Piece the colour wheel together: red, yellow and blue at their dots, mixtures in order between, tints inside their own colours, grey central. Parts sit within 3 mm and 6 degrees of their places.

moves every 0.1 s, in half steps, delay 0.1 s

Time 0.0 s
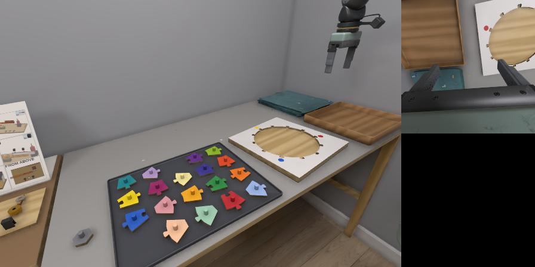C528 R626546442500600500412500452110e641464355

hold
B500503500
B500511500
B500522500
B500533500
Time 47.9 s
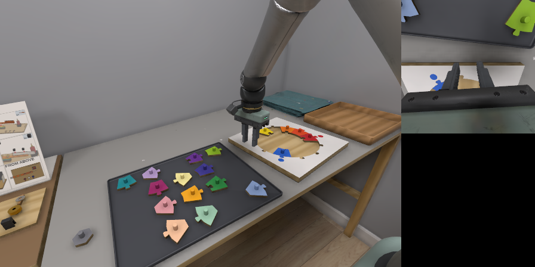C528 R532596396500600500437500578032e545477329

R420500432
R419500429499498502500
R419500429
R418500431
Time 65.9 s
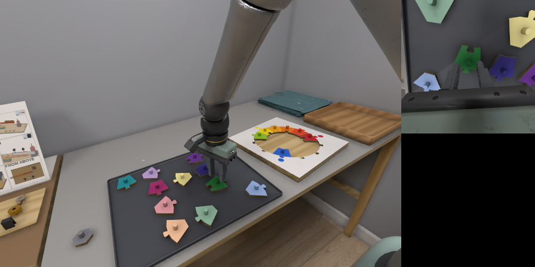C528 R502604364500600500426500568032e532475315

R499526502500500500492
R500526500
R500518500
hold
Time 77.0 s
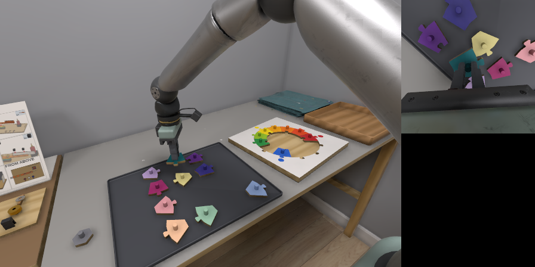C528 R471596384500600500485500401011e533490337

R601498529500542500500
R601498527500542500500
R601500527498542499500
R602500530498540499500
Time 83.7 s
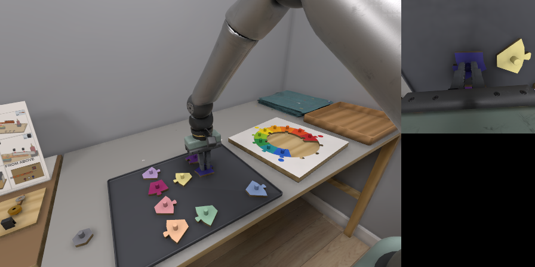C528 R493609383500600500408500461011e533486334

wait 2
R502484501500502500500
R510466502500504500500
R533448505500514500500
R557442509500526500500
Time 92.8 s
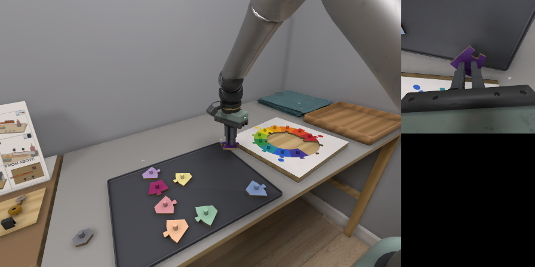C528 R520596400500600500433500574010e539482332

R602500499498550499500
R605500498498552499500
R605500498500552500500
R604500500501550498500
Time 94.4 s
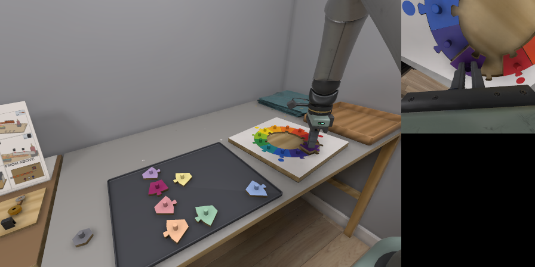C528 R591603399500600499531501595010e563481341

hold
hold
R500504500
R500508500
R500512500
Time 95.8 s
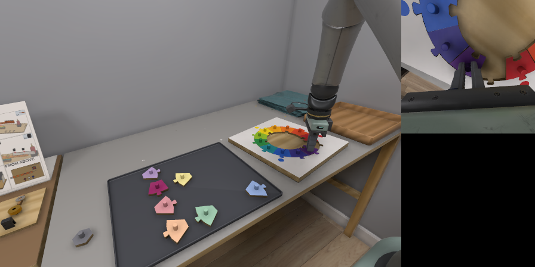C528 R591607399500600499532501595011e563483343

hold
hold
R498498499
R496482498
R488464497500498500500
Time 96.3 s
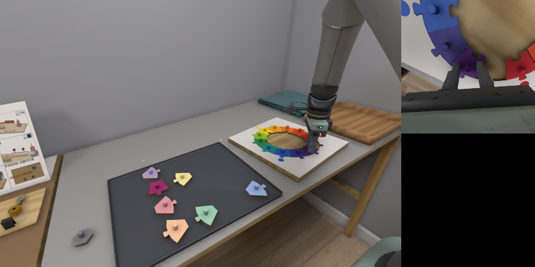C528 R591607399500600499532501595031e563483343

R459454489500494500500
R430454482500490500500
R409466475500486500500
R401484472500482500500
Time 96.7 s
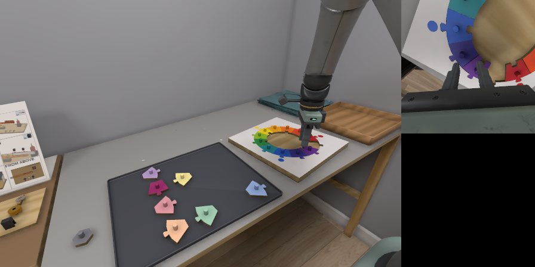C528 R580597396500600500526500596031e559477335

R395496471500478500500
R393500471500476500500
R393500471500474500500
R395500471500474500500
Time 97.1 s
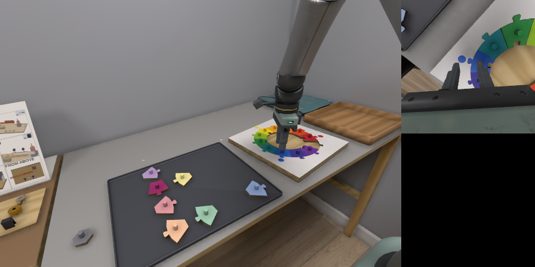C528 R556596390500600500510500600031e550474327

R395500471500472500500
R395500471499472502500
R394500473499470502500
R394500473500470500500
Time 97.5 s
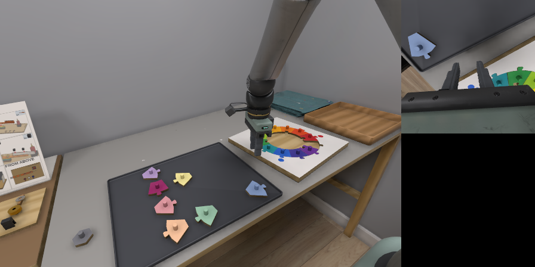C528 R533596384500600500488500599031e543473321

R395500471500470500500
R395500471500470500500
R395500471500470500500
R393500471500470500500
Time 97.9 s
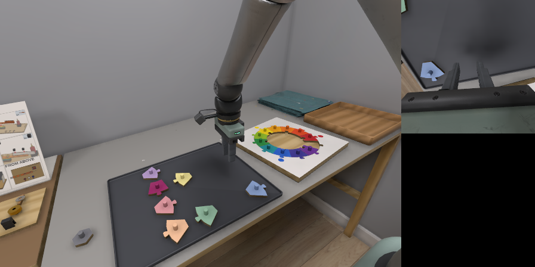C528 R510596378500600500466500594031e535474317

R395500471500472500500
R395500471499474502500
R395500471499476502500
R395502471500476500500
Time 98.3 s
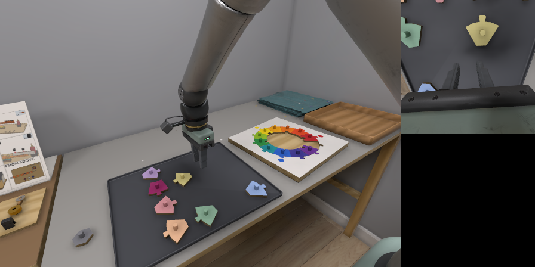C528 R487596371500600500447500585031e526478314

R395504471500478500500
R395506471499480502500
R408516477502484501500
R424528479502488501500
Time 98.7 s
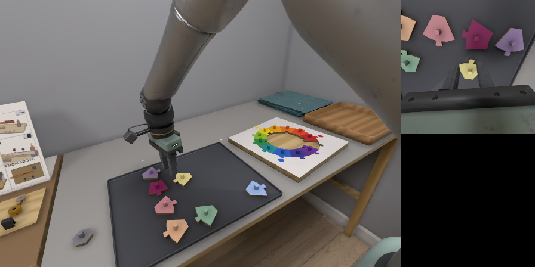C528 R464597365500600500434500575031e516485313

R452532486
R478530495499498502500
R494518500
R497506501
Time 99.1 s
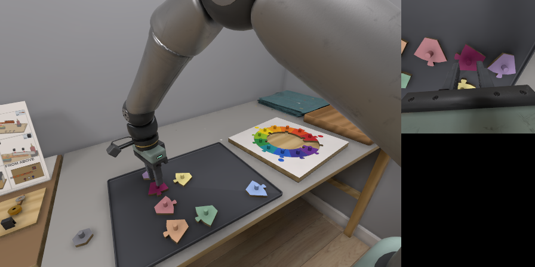C528 R455603363500600500431500572031e509492313

hold
hold
R500514500
R500528500500500500492
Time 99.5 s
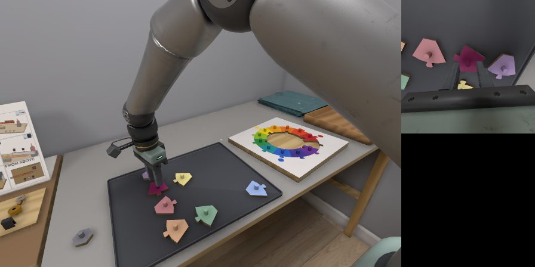C528 R454604363500600500431500572031e509492313

R500528500
R500516500
R500508500
hold
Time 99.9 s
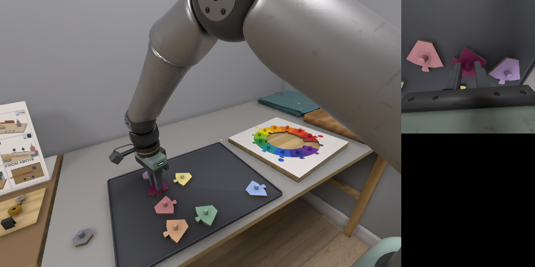C528 R454609363500600500431500572023e507495315

hold
R500500500500500500476
hold
hold
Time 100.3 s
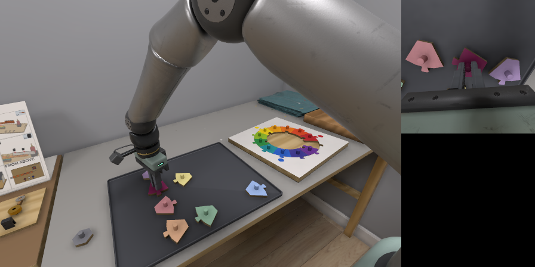C528 R454609363500600500431500572011e507495315

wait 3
R504482502
R512462503500498500500
R535446510500496500500
R561442521500494500500
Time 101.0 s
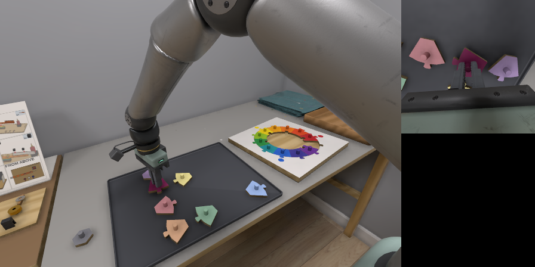C528 R456605363500600500430500572011e509492314

R585458529500492500500
R599478533501490498500
R603492534499488497500
R604498532498486499500
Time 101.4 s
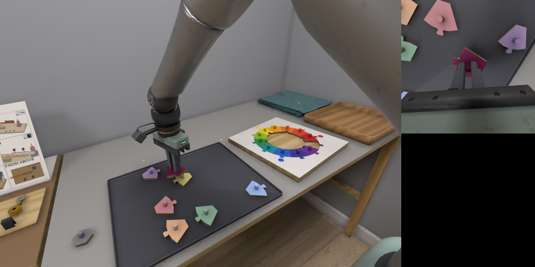C528 R473596369500600501426499567011e520482315

R605500533500484500500
R605500533500484500500
R603500534500484500500
R603500534500482500500
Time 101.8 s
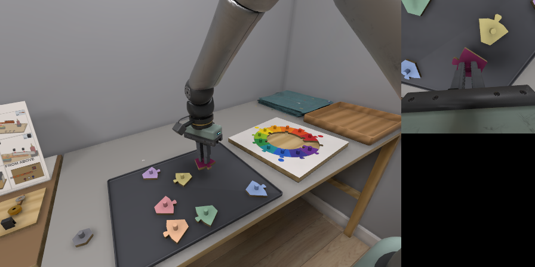C528 R496596376500600500419500558011e532477319

R605498533501482498500
R605500533501482498500
R603500534500480500500
R605500535498480499500
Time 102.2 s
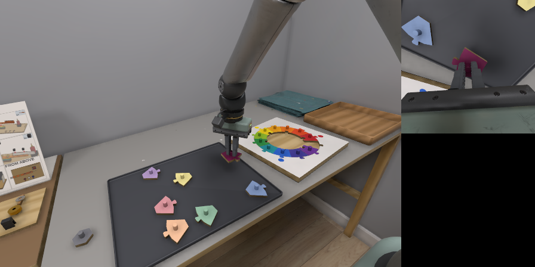C528 R519596383500600500411500546011e543474323

R605500533498482499500
R605500533500482500500
R605500535501482498500
R603500534501482498500
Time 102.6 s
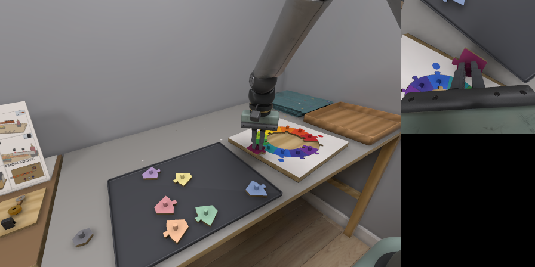C528 R542596391500600500406500533011e554473328

R604500532500482500500
R605500533500484500500
R603500534500484500500
R603500534500486500500
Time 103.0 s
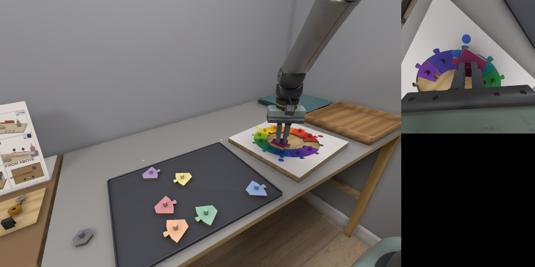C528 R565596398500600500402500520011e565475333

R605502533501488498500
R603506534501488498500
R591516531500490500500
R576526525500492500500e549528529
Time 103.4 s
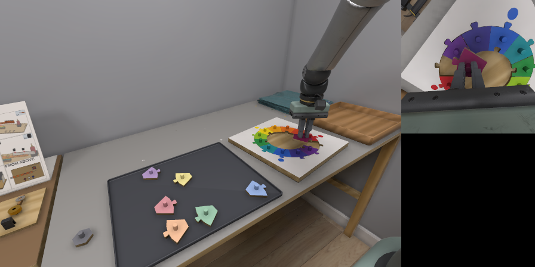C528 R588596405500600500400500509011e576478338

R548532516
R523528507
R506518502
hold
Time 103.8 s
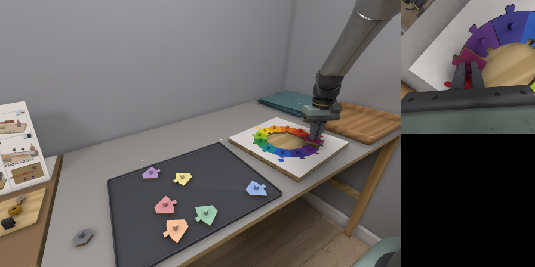C528 R599603409500600499400500506011e583484344

hold
hold
R500504500
R501508498
R501512498
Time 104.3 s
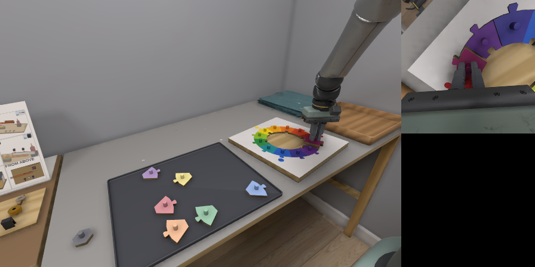C528 R600604409500600500400500506011e583484344

R500512500
R500512500
R500510500
R500506500
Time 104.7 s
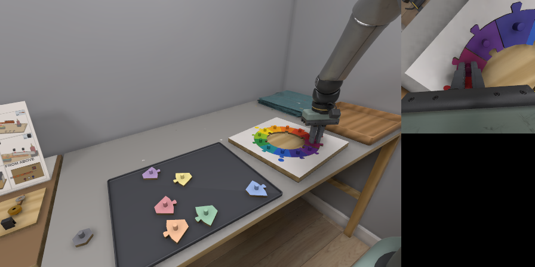C528 R600606409500600500400500506011e584485345

hold
hold
R500500500500498500521
hold
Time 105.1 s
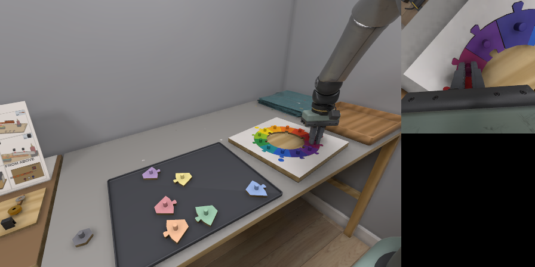C528 R600607409500600500400500506011e584486346

hold
hold
R500498500
R496484498
R488466493
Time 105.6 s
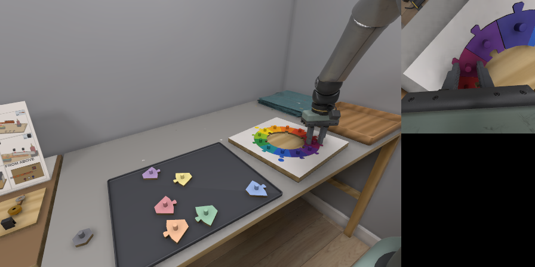C528 R600607409500600500400500505032e584486346

R463454480
R437452469
R417466461
R407484457
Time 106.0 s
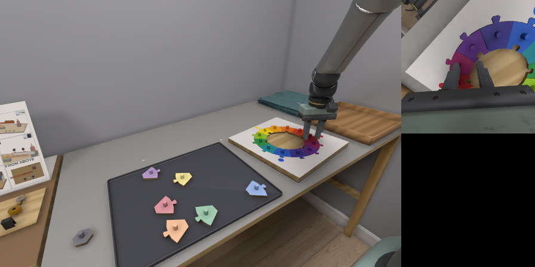C528 R592598405500600500400500505032e579479339

R404494455
R403498453
R404500454
R404500454
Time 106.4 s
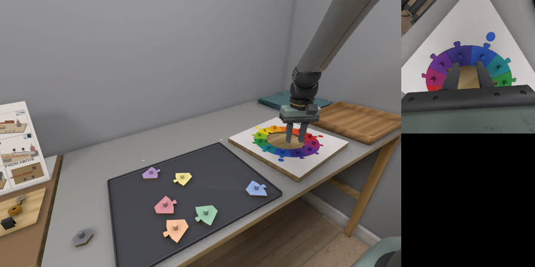C528 R571596395500600500400500505032e570473331

R403500453
R403500453
R404500455
R404500455
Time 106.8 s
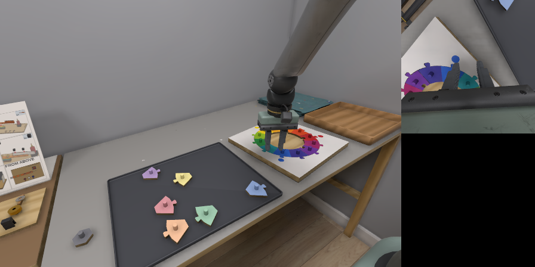C528 R549596385500600500400500505032e561470325

R403500453
R403500451
R403500453
R402500455
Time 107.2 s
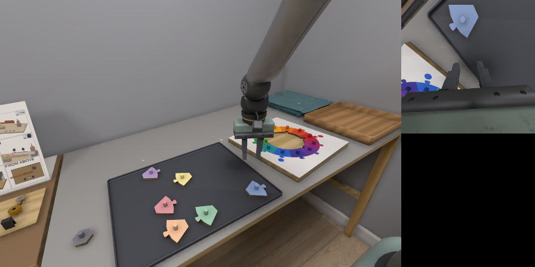C528 R528596375500600500400501505032e552469320

R402500455
R403500453
R403500453
R404500454
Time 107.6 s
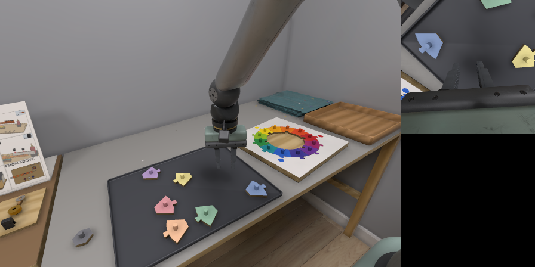C528 R506596365501600500400501505032e542470316

R404502454
R403500453
R402502455
R406508456
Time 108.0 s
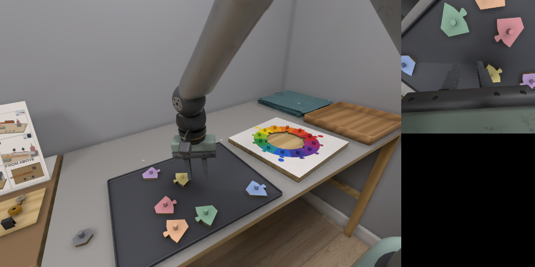C528 R485596355501600500400501505032e532473312

R417520461
R432528465
R457530478
R480528492
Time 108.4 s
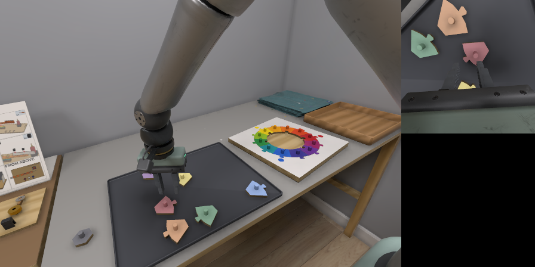C528 R467600346501600500400501505032e521479310

R494518498
R498506499
hold
hold
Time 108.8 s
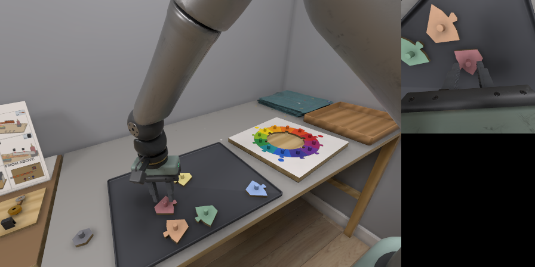C528 R464604345500600500400500505032e518482311

R500514500
R499526502502500501492
R499526502
R500518500
